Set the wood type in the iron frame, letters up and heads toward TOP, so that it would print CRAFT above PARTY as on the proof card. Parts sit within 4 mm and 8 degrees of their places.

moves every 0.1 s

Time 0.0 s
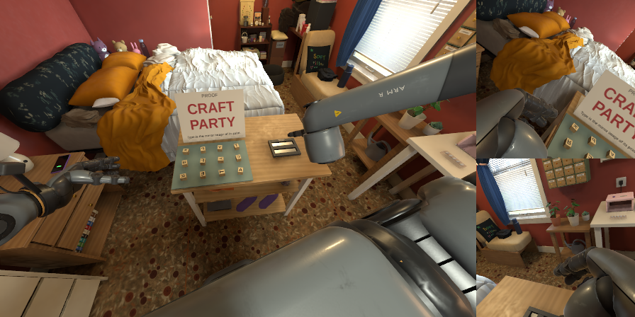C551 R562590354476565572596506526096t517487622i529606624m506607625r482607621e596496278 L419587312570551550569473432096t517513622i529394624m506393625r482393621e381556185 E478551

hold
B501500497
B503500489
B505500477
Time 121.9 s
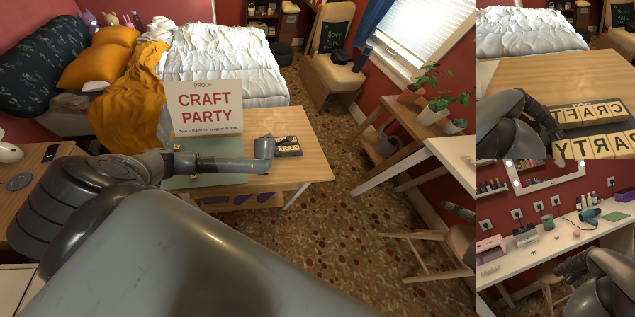C557 R635589266539565565583506444096t517487622i529606623m506607625r482607621e599494191 L546651363552585506527490404015t517476624i525435625m506454564r486457557e442600311 E527558

Lt500502500i500498500
Lt500503500i500497500
Lt501504500i501494500m500501504r500502504
Lt500502500m500502507r500502506
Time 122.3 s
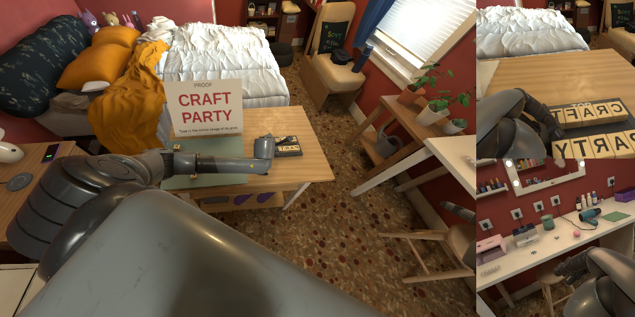C557 R635589266539565565583506444096t517487622i529606623m506607625r482607621e599494191 L546651363552585506527490404019t517479624i525432625m506455564r486457557e442600311 E527558

Li500496500m500502507r500502507
Li500497500m500500506r500501505
L500496500t500499500m500500504r500501504
L500490500m500500503
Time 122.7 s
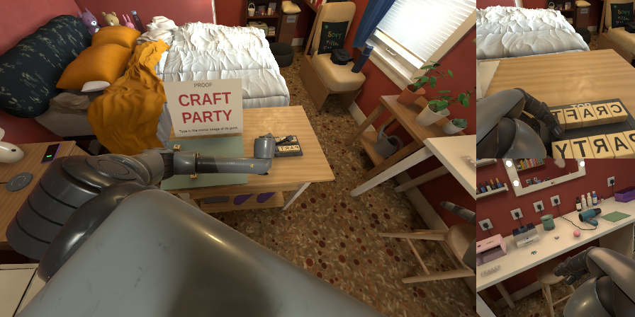C557 R635589266539565565583506444096t517487622i529606623m506607625r482607621e599494191 L546650363552585506527490404021t517480624i526427625m506456573r487460565e441600311 E527558

L498481501m500500502
L495471502i500501500r500500501
L489465504500499501500
L478463508500497501500e483487508
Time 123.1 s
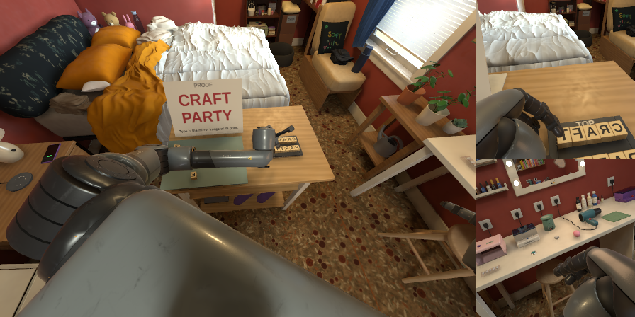C557 R635589266539565565583507444096t517487622i529606623m506607625r482607621e599494191 L543637364552585507528490405020t517479624i526428625m506456575r487460567e438598313 E527558

L469466511500495501500e476485506
L461472514500494502500e473485502
L457480516499494502500e471485499
L455486516499493502500e471485496
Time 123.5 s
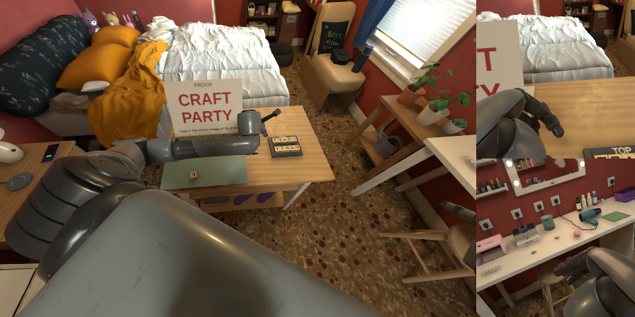C557 R635588266539565565583507444096t517487622i529606623m506607625r482607621e599494191 L526626370549586511537491407020t517479624i526428625m506456575r487460567e427591314 E527558

L457490515500493502500e473486494
L462493514500494502500e477488494
L470496511500495502500e483490495
L479498508e488493496
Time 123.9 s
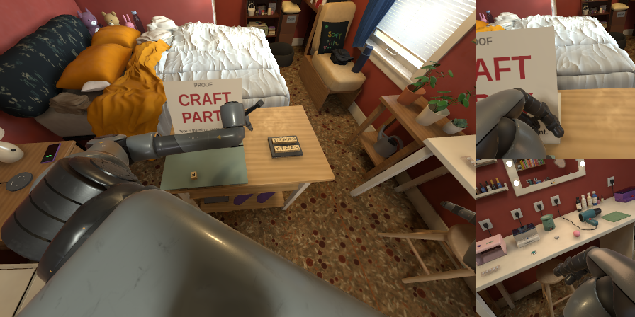C557 R635588266539565565583506444096t517487622i529606623m506607625r482607621e599494191 L512623375546587515544492410020t517479624i526428625m506456575r487460567e417586312 E527558

L488500505500498501500e493496498
L495500502
hold
L500500500
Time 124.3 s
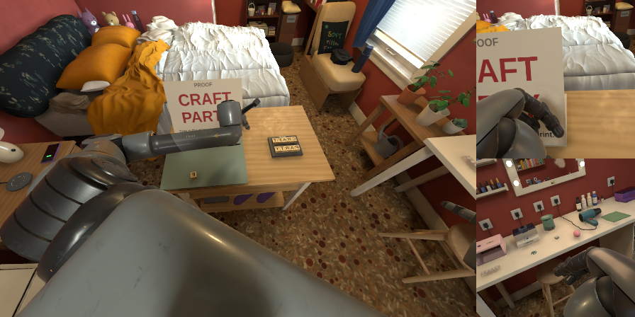C557 R635588266539565565583506444096t517487622i529606623m506607625r482607621e599494191 L508623377545588515545492411020t517479624i526428625m506456575r487460567e415584311 E527558

hold
hold
hold
hold
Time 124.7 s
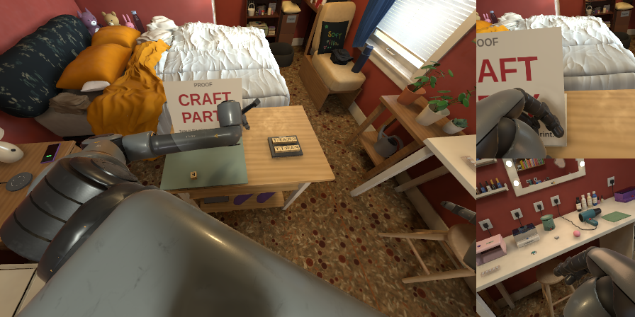C557 R635588266539565565583506444096t517487622i529606623m506607625r482607621e599494191 L508623377545588515545492411020t517479624i526428625m506456575r487460567e415584311 E527558

hold
hold
hold
hold
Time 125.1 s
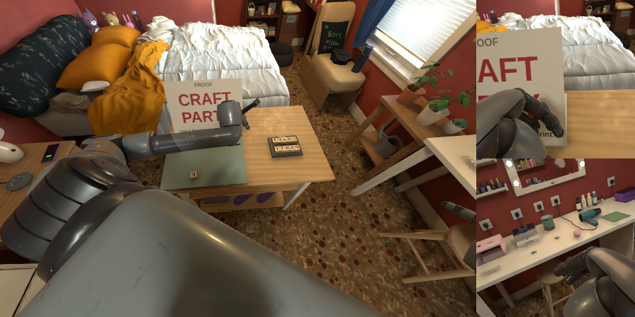C557 R635588266539565565583506444096t517487622i529606623m506607625r482607621e599494191 L508623377545588515545492411020t517479624i526428625m506456575r487460567e415584311 E527558

done
